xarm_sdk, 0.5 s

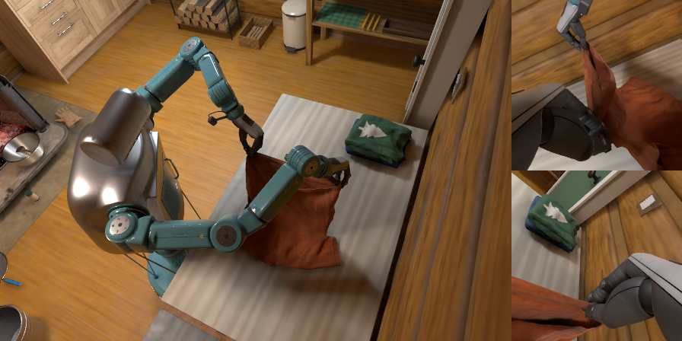R 720 -164 290, 13 -18 -98, 90 42 5, 0, tips 13 45 124, 22 48 125, 3 51 127. L 466 15 294, -17 -26 -95, -92 40 6, 0, tips 14 -40 125, 22 -50 126, 4 -47 126. Base. Camera 495 -689 1223, -2 56 -83, 98 -13 -11
right.set_servo_cartesian([720.1, -163.7, 290.3, 177.3, 12.5, 114.5])
right.set_gripper_position(0)
right.move_thumb(13.0, 44.9, 123.6)
right.move_index(22.3, 48.4, 125.1)
right.move_middle(2.7, 50.6, 127.4)
left.set_servo_cartesian([466.2, 14.7, 293.8, 176.4, -17.6, -112.5])
left.set_gripper_position(0)
left.move_thumb(14.4, -39.6, 124.8)
left.move_index(21.6, -50.3, 125.7)
left.move_middle(4.0, -47.0, 125.7)
base.move(0.0, 0.0, 0.0)

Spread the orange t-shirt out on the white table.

right.set_servo_cartesian([720.2, -164.9, 289.9, 177.4, 12.5, 114.5])
right.move_thumb(19.6, 77.2, 104.9)
right.move_index(17.4, 24.5, 111.7)
right.move_middle(5.5, 34.1, 117.7)
left.set_servo_cartesian([465.8, 14.5, 292.2, 176.2, -17.6, -112.4])
left.move_thumb(19.5, -76.4, 105.3)
left.move_index(17.9, -23.5, 111.4)
left.move_middle(5.2, -34.0, 118.3)
